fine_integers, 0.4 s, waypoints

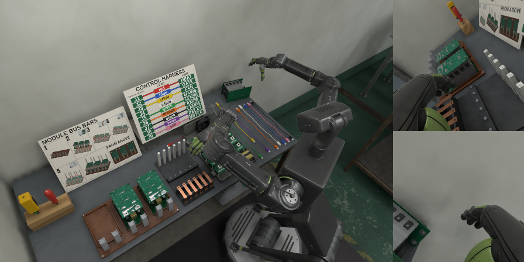R 530 -570 196, 16 -7 -98, 88 -43 17, 96, tips 15 -19 119, 21 113 120, 4 113 122, -13 113 118, -28 111 97. L 491 96 176, 9 14 -99, -35 -92 -16, 96, tips 16 21 118, 21 -115 119, 4 -116 120, -13 -116 116, -28 -112 96. Base. Camera 76 835 1339, 33 -54 -78, -82 -57 5
52951,-57048,19563,25404,15855,1509,9600,1505,-1891,11906,2102,11264,12043,408,11288,12177,-1279,11322,11776,-2820,11110,9732,49134,9648,17596,-29375,5396,-886,9600,1566,2091,11759,2138,-11469,11913,414,-11562,11973,-1301,-11582,11623,-2776,-11241,9626,0,0,0

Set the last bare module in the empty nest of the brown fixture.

61553,-48585,16342,26343,14329,1333,9600,1510,-1893,11904,2103,11269,12040,417,11278,12127,-1274,11327,11771,-2807,11180,9724,49116,9601,17611,-29371,5397,-891,9600,1558,2110,11748,2143,-11429,11860,415,-11566,11968,-1296,-11600,11616,-2774,-11255,9615,2,5,0
